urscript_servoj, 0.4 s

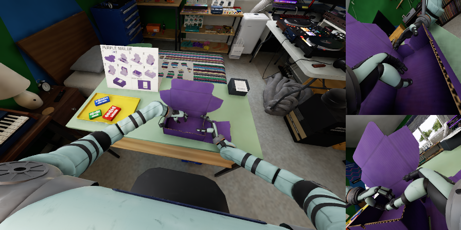R joints 25 39 -65 81 47 41 60, 452 -75 75, 20 98 -1, 97 -20 12, 79, tips 18 -6 105, 17 84 106, 6 87 105. L joints 33 26 -41 81 86 -52 -28, 472 28 37, 7 -27 -96, -37 89 -27, 24, tips 12 -21 104, 18 -57 106, 3 -57 105. Torso joints 322. Base. Head 10 52. Camera 91 13 641, 57 11 -82, 17 -98 -1
servoj([0.4421, 0.6743, -1.1391, 1.4094, 0.8167, 0.7087, 1.0511]) # right
rq_move(4) # right
set_thumb([0.018, -0.006, 0.105]) # right
set_index([0.017, 0.084, 0.106]) # right
set_middle([0.006, 0.087, 0.105]) # right
servoj([0.5740, 0.4523, -0.7113, 1.4182, 1.5072, -0.9058, -0.4877]) # left
rq_move(180) # left
set_thumb([0.012, -0.021, 0.104]) # left
set_index([0.018, -0.057, 0.106]) # left
set_middle([0.003, -0.057, 0.105]) # left
set_torso([0.322])
set_base([0.000, 0.000, 0.0000])
set_head([0.1759, 0.9062])

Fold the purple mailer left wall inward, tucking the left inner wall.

servoj([0.4309, 0.7107, -1.1113, 1.4818, 0.8506, 0.6718, 1.0440]) # right
rq_move(2) # right
set_thumb([0.013, -0.007, 0.104]) # right
set_index([0.017, 0.086, 0.105]) # right
set_middle([0.003, 0.087, 0.105]) # right
servoj([0.5602, 0.4080, -0.7163, 1.3321, 1.5113, -0.8617, -0.5885]) # left
rq_move(179) # left
set_thumb([0.013, -0.021, 0.104]) # left
set_index([0.017, -0.058, 0.106]) # left
set_base([0.000, 0.000, -0.0001])
